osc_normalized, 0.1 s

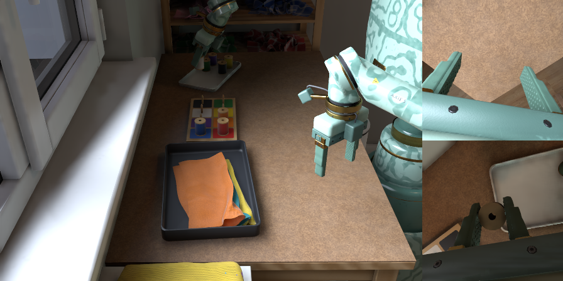R 543 -410 108, 35 -26 -90, -60 -80 -1, 29. L 359 243 127, -1 1 -100, -92 -40 0, 80. Base. Camera 761 990 715, -15 -83 -54, -98 20 -3

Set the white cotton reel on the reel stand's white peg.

[0.013, 0.082, 0.004, 0.000, 0.001, 0.052, 0.56, 0.000, 0.000, 0.000, 0.000, 0.000, 0.000, -0.45, 0.000, 0.000, 0.000]
